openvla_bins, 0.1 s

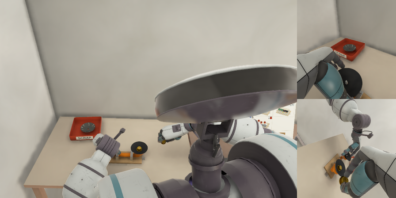R 82 214 1117, -26 46 85, -96 -3 -28, 7, tips 22 39 153, 24 76 155, 9 56 79. L -217 262 1175, 21 51 84, 84 34 -42, 74, tips 21 6 153, 21 -121 154, 9 -55 91. Base. Camera 980, 4 -82 -57

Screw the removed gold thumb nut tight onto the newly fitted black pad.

128 128 128 128 128 128 0 128 128 128 128 128 128 128 128 128 128 128 128 128 128 128 155 128 128 128 128 128 128 128 128 128 128 128 128
